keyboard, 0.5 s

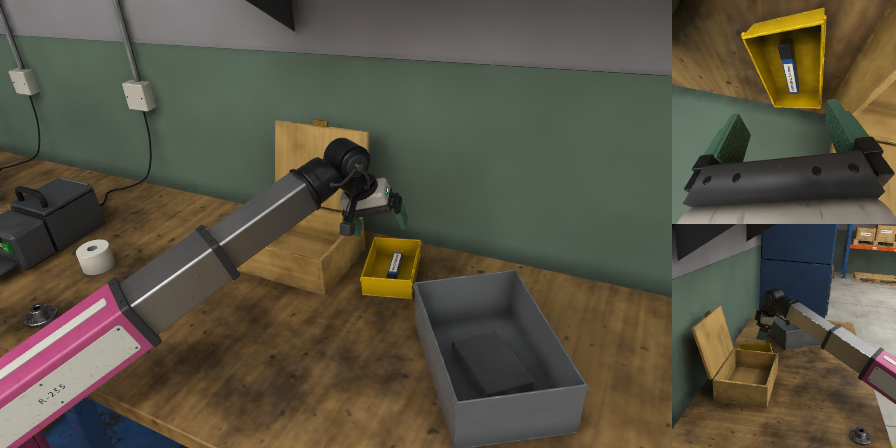R 36 641 1040, 32 93 19, -93 26 28, 94. Camera 795, -5 52 85, 100 9 0

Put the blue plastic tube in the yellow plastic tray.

> a3 r4 s1 i1 l2
